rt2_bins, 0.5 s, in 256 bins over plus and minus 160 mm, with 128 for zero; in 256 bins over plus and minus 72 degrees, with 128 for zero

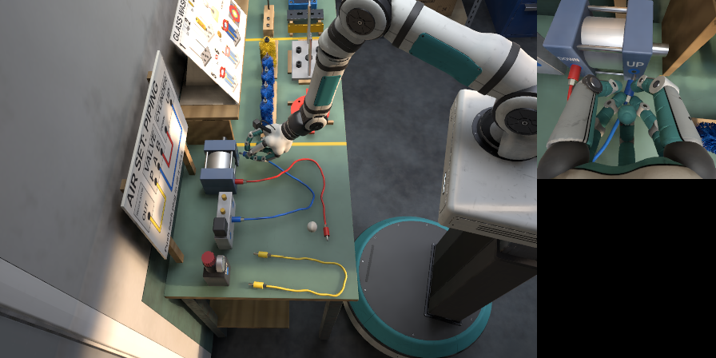R 676 -32 61, 70 26 -67, -30 -74 -60, 24, tips 0 -24 147, 23 -8 147, 4 14 150, 13 -17 93, -6 -5 147. Base. Camera 355 636 1150, 20 -47 -86, -96 -29 -6

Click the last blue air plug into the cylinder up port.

0 135 129 128 128 128 128 241 128 128 128 128 128 128 128 128 128 128 128 128 128 128 128 128 128 128
